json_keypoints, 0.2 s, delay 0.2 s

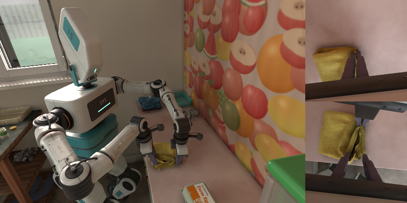R 404 -13 63, 9 29 -95, 41 -88 -23, 42. L 509 45 19, -13 17 -98, 41 -89 -21, 7. Base. Camera 694 -636 701, -37 83 -43, 93 37 -8
{"right": {"points": [392.5, -48.0, 177.0, 390.9, 14.5, 70.0, 416.4, -39.8, 55.7]}, "left": {"points": [524.8, 25.2, 136.4, 514.3, 33.5, 16.4, 503.4, 57.0, 21.9]}, "base": [0.0, 0.0, 0.000]}

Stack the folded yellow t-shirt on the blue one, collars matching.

{"right": {"points": [382.5, -36.3, 183.9, 382.2, 24.1, 75.7, 407.8, -30.5, 62.8]}, "left": {"points": [524.7, 26.4, 133.1, 513.8, 35.0, 13.2, 503.2, 57.9, 18.6]}}
